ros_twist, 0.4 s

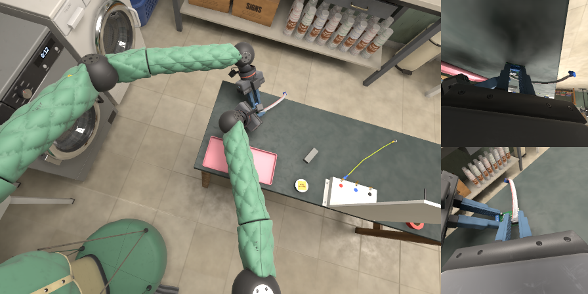R 989 274 29, 83 12 -55, 14 -99 -1, 16. L 998 322 20, 9 -64 -76, 99 15 0, 19. Camera 594 30 821, 21 22 -95, 87 -48 8

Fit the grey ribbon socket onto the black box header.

right_twist: {linear: {x: 0.000, y: 0.002, z: 0.001}, angular: {x: -0.01, y: 0.01, z: 0.00}}
right_gripper: {position: 0.031}
left_twist: {linear: {x: -0.001, y: -0.002, z: -0.001}, angular: {x: 0.01, y: -0.01, z: 0.00}}
left_gripper: {position: 0.030}
